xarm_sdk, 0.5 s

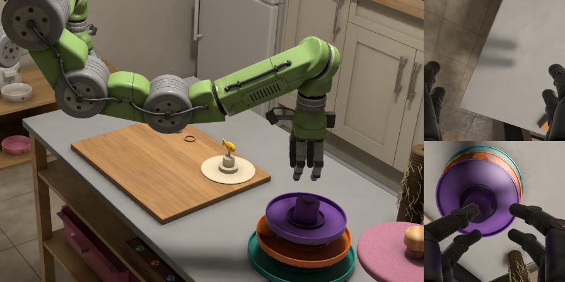R 458 -592 210, 2 -1 -100, 73 69 1, 35, tips 19 -25 145, 18 26 146, -18 25 146, -18 -25 146. L 555 284 111, 0 0 -100, 20 -98 0, 126, tips 18 74 147, 18 -74 147, -18 -74 147, -18 74 147. Base. Camera -675 -1271 982, 67 56 -48, 66 -75 5
right.set_servo_cartesian([457.5, -592.1, 210.4, 179.6, 1.3, 133.5])
right.set_gripper_position(238)
right.move_thumb(19.1, -25.3, 145.4)
right.move_index(18.4, 26.0, 145.9)
right.move_middle(-18.4, 25.3, 145.5)
right.move_ring(-18.4, -25.2, 146.0)
left.set_servo_cartesian([554.7, 283.7, 110.6, -179.9, 0.1, 11.3])
left.set_gripper_position(850)
left.move_thumb(18.4, 74.0, 146.6)
left.move_index(18.4, -74.1, 146.5)
left.move_middle(-18.4, -74.1, 146.5)
left.move_ring(-18.4, 74.1, 146.5)
base.move(0.0, 0.0, 0.0)

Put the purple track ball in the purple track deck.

right.set_servo_cartesian([516.2, -477.1, 219.5, 178.5, 3.4, 146.9])
right.set_gripper_position(257)
right.move_thumb(18.6, -27.3, 146.9)
right.move_index(18.4, 27.1, 146.1)
right.move_middle(-18.4, 26.2, 145.6)
right.move_ring(-18.4, -26.5, 146.1)
left.set_servo_cartesian([555.3, 283.8, 110.1, -179.9, 0.2, 11.3])
base.move(0.1, -0.1, 0.0)
